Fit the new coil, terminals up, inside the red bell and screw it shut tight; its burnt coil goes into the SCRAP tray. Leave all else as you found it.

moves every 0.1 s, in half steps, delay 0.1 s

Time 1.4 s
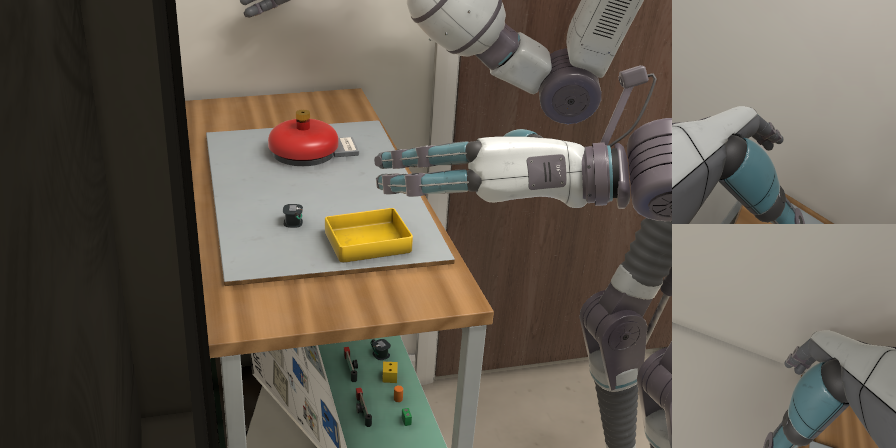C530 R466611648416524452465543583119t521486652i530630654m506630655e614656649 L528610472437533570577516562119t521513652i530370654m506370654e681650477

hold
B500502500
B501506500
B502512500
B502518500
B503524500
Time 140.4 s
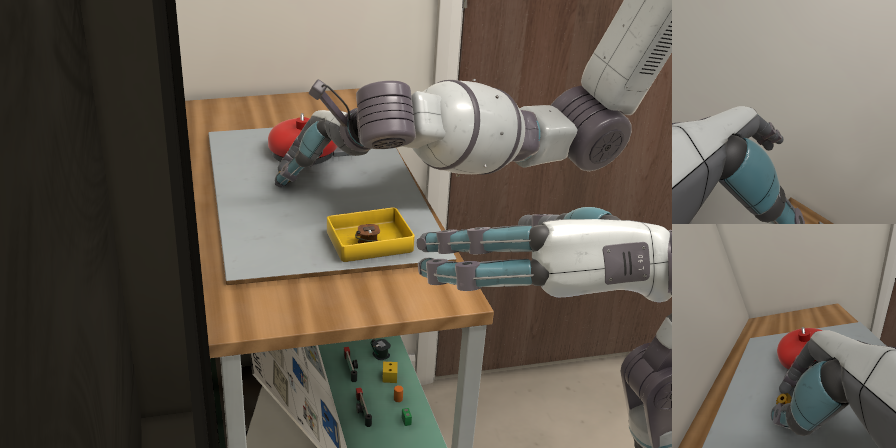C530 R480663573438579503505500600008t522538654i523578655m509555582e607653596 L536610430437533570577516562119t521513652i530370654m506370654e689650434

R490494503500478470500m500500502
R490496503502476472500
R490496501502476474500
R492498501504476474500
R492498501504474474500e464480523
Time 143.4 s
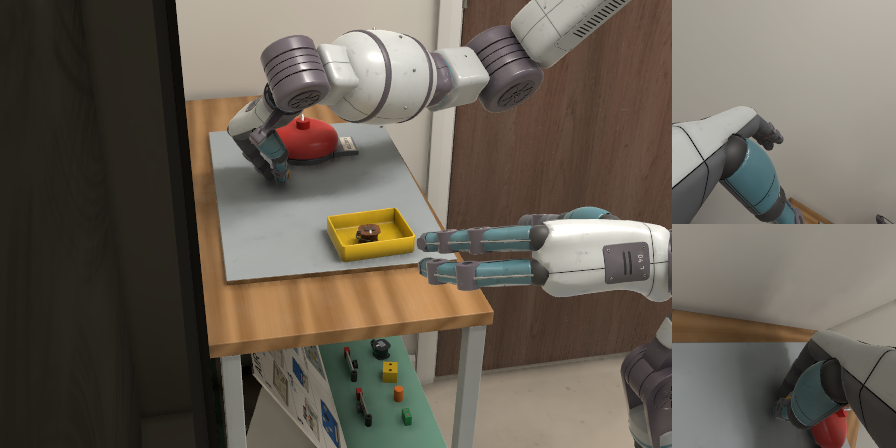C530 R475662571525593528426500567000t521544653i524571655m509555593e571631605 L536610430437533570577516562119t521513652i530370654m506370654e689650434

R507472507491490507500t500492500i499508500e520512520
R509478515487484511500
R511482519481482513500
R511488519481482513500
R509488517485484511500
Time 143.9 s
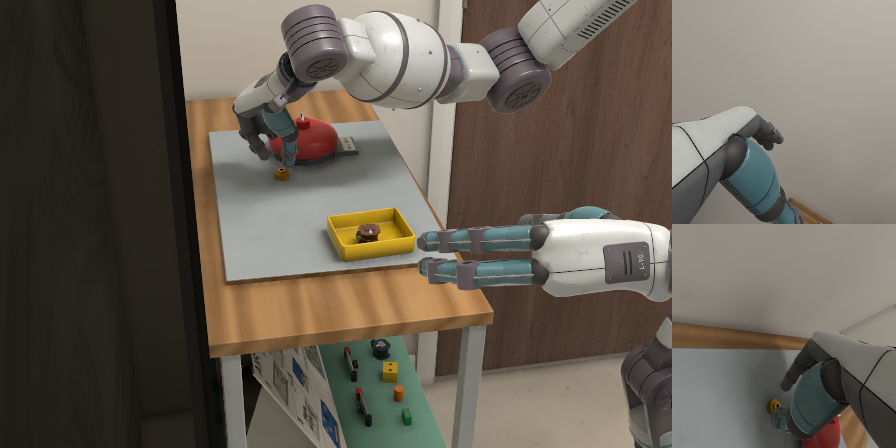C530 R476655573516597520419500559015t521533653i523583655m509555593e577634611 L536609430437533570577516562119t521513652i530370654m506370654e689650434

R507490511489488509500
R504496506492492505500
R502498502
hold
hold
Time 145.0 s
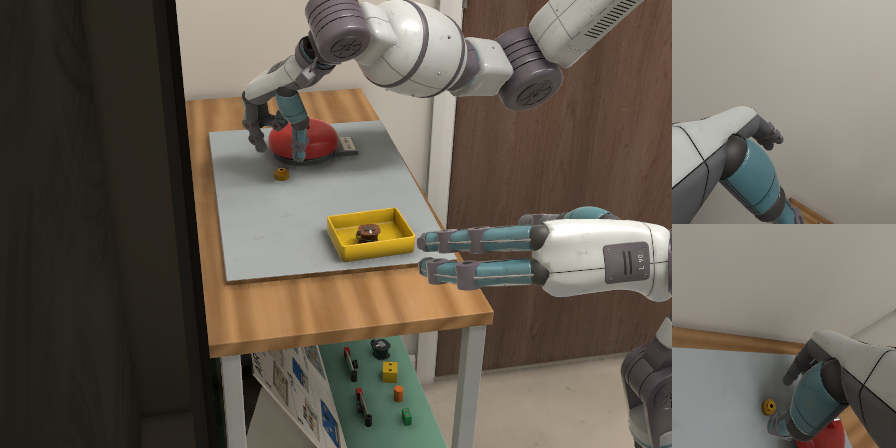C530 R477652575507599512414500551050t521511656i521609657m509555593e583636619 L536610430437533570577516562119t521513652i530370654m506370654e689650434

Rt501475496
Ri500509498
hold
hold
R500504502t500507502i500498501
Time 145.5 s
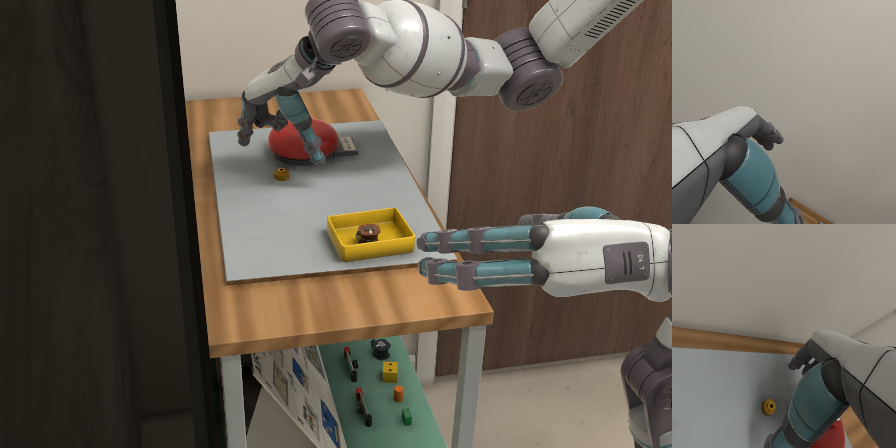C530 R477652575507599512414500551085t522487652i522629653m509555593e583636619 L536610430437533570577516562119t521513652i530370654m506370654e689650434

R500506502t500511501i500495501
R500506502t500514501i500492501
R500506500t500512500i500491501
R500506500t500510500i500491500
R502506500t500510500i500490500
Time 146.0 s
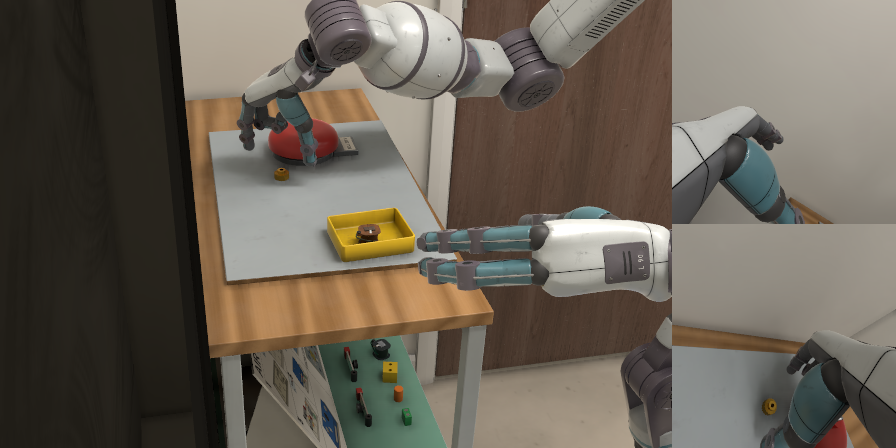C530 R477654575507599512414500551063t522503653i522619655m509555593e584637619 L536610430437533570577516562119t521513652i530370654m506370654e689650434

R500504500t500509497i500489500
R500506502t501510491i500489498
R500506502t501511484i500490492
R502506500t501509485i501490487
R500504500t501506489i502491484
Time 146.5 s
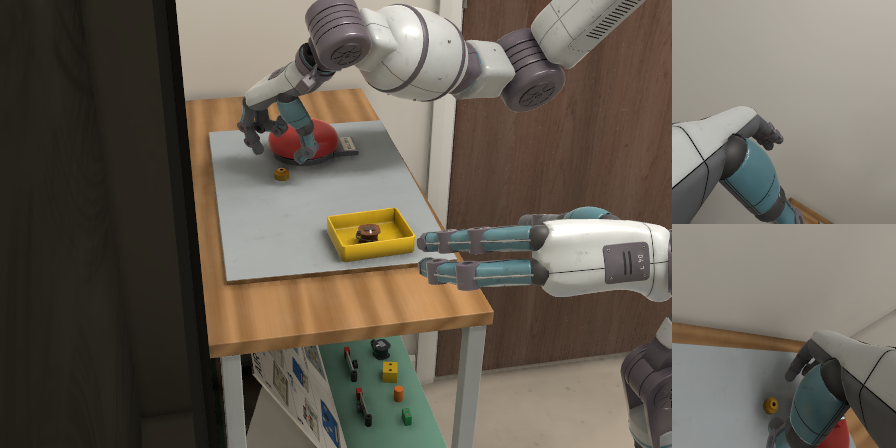C530 R477655576507599512414500551037t523520641i522600649m509555593e585637619 L536610430437533570577516562119t521513652i530370654m506370654e689650434

R500506500t501507495i503491489
R500506502i501495496
R502506500t501507498i500497502m500500499
R500504500t500496500i500498499m499500500
R500506500t500498500i501499498
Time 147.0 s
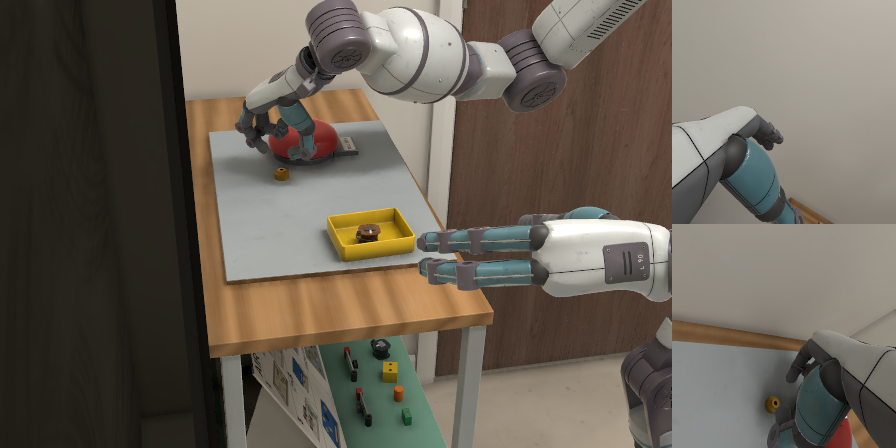C530 R477657576507599512414500551023t525529633i524589638m509555592e585637619 L536610430437533570577516562119t521513652i530370654m506370654e689650434

R500506502t499501500m500500501
R500506502t500504500i500498500
R500504500t500507498i501491497m500500498
R500504500t500501500i500499500m500499500
R500506500i500501500m500500501
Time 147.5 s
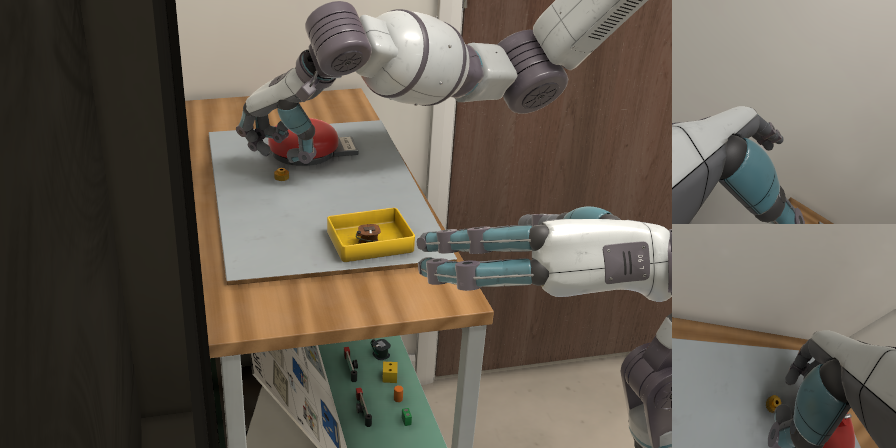C530 R477658576507599512414500551017t524532633i526583634m508555592e586638619 L536610430437533570577516562119t521513652i530370654m506370654e689650434

R500506502m500500501
R500506500
R500504500
R500504500
R500506502
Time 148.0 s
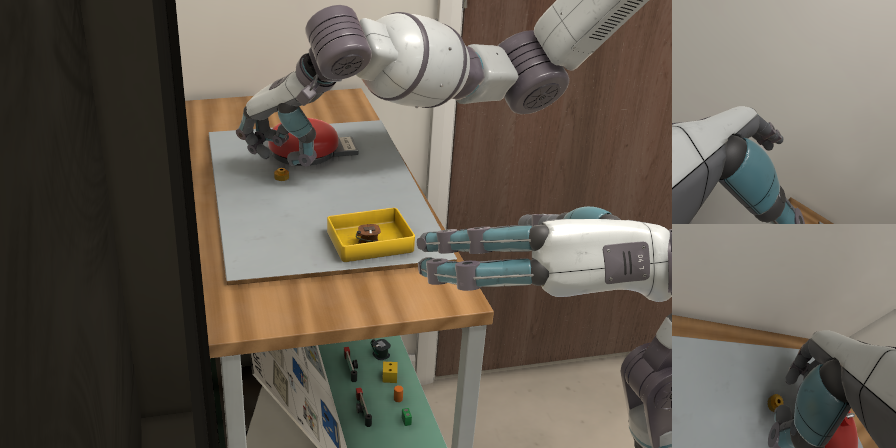C530 R477660576507599512414500551020t524530633i525586635m508554593e586638619 L536610430437533570577516562119t521513652i530370654m506370654e689650434

hold
hold
hold
R502506500504500496500t500501500i500499500
R502512502510500495500t500504499i500496499m500500498
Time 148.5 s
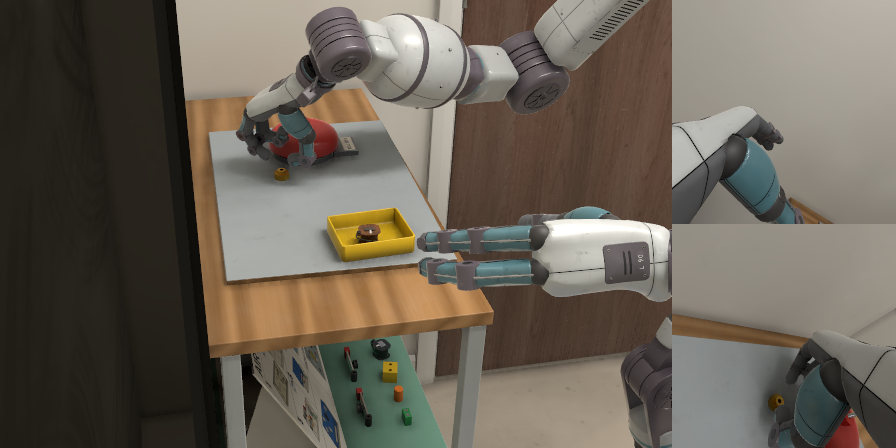C530 R477660576508599513414500551020t524530633i525586635m508554593e587638620 L536610430437533570577516562119t521513652i530370654m506370654e689650434

R502516502515500493500t500501500i500499500m500499500
R502516502515500491500t501504499i501496499m500500498
R502518500515500491500t500500501i500501501m500500501
R500518498515498493500t500499500
R498516496513500491500
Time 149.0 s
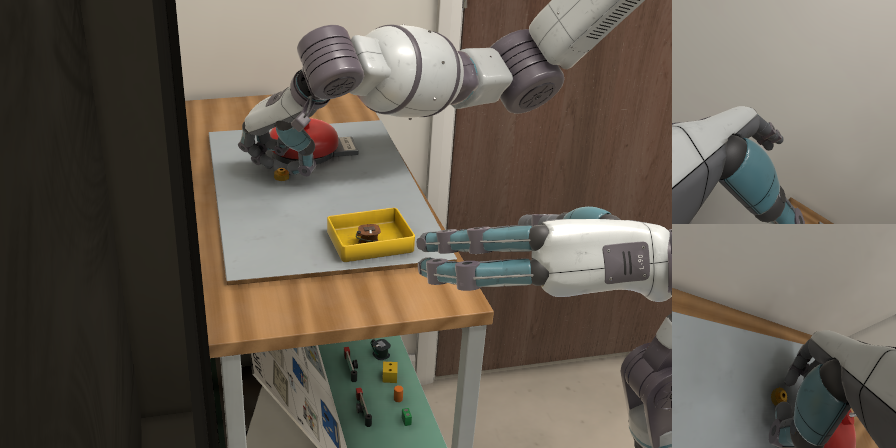C530 R478665577515595527414500550016t524533633i526584635m508554592e583637617 L536610430437533570577516562119t521513652i530370654m506370654e689650434

R498512498513500493500t500499500
R498508498508500495500
R500504500
R500502500500500500500
hold
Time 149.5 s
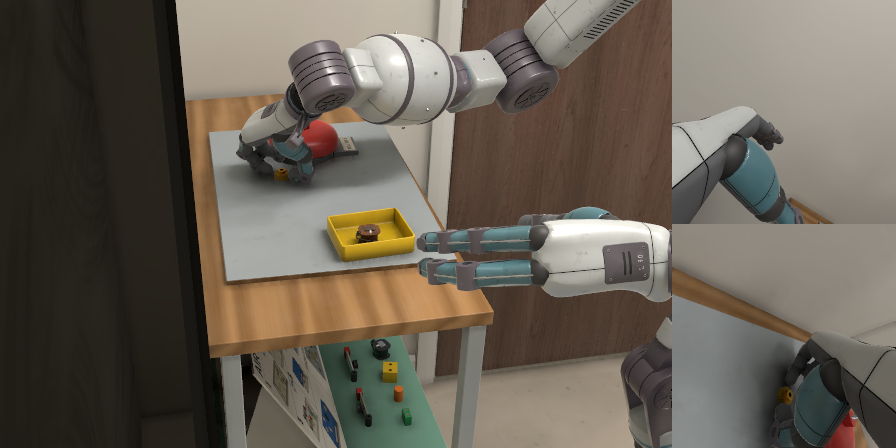C530 R478667577519593532414500551017t524532633i526585635m508554593e580636615 L536610430437533570577516562119t521513652i530370654m506370654e689650434

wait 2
Rt500502500i500498500
R500504500t500505500i500495500
hold
Ri501495500
Ri501495500
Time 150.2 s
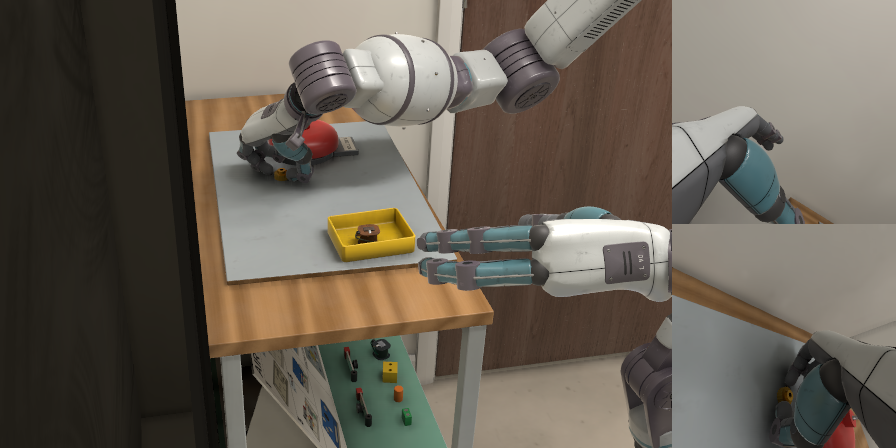C530 R478667577519593532414500551012t524535633i526582635m508554593e580636615 L536610430437533570577516562119t521513652i530370654m506370654e689650434

R502502500t500501500
R502498500t500502500i501495500
R502496500t500498500i499500500
R500492500t500500499i500499499m500500498e494494505
R498488500m500499496
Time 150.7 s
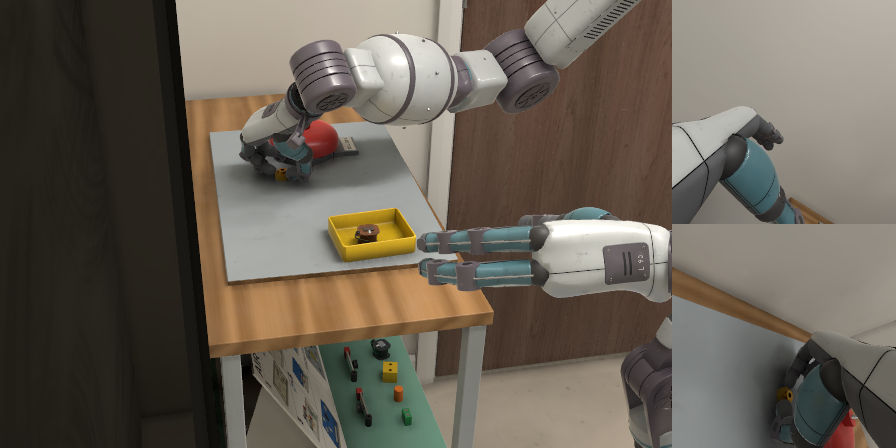C530 R478667577519593532414500551009t524536634i526578636m508554593e581636615 L536610430437533570577516562119t521513652i530370654m506370654e689650434

Rt500502499i500498499
Rm500500496
Rt500502501i500498501m500501504
Rt500504501i500497501
Rt500504501i500496501
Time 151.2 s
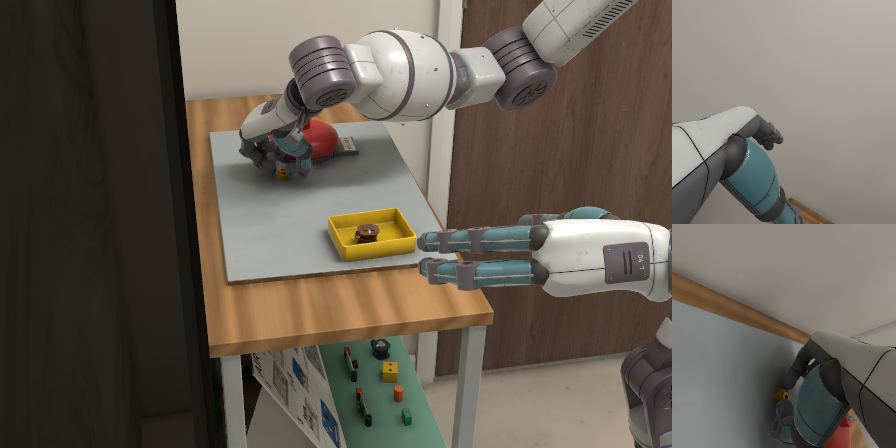C530 R478665577519593532414500551007t524538633i527576635m508554589e580635615 L536610430437533570577516562119t521513652i530370654m506370654e689650434

Rt500504500i500500501
Rt500499499i500503499
R502502500t500494500i499508499
R502502500502500502500t500489502i499510499
R502504500t500493500i499506500
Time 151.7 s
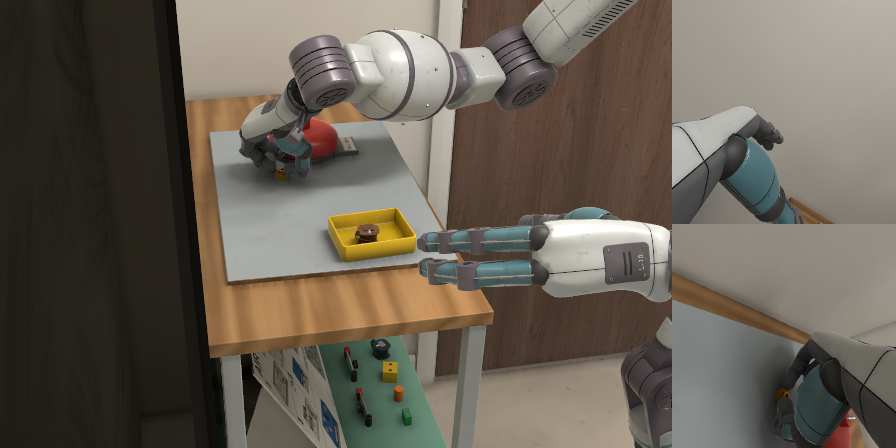C530 R478665577519593532414500551010t524537633i526580635m508554593e580635616 L536610430437533570577516562119t521513652i530370654m506370654e689650434

R502508500
R502510500t500501499i500499500
R500508500500500502500
hold
R500502500
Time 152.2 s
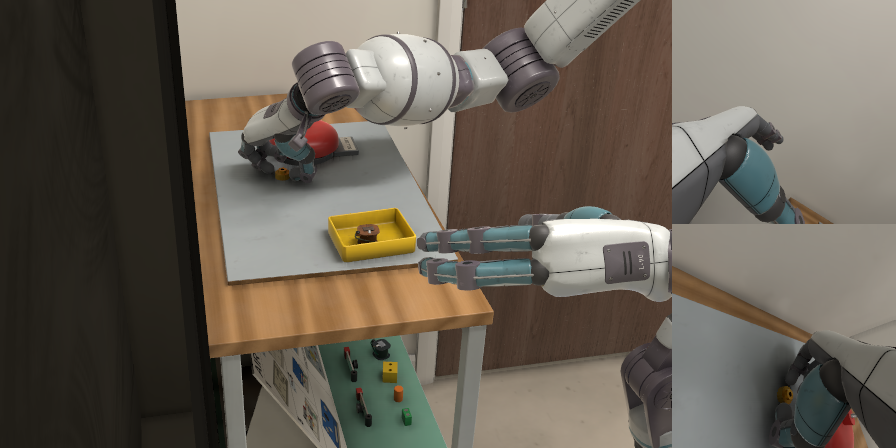C530 R479667577518593533414498551016t524533633i525584635m508554593e581636616 L536610430437533570577516562119t521513652i530370654m506370654e689650434

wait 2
Rt500501500i500498500
Rt500504500i500495500
hold
Rt500504500i500495500
Ri500495500
hold
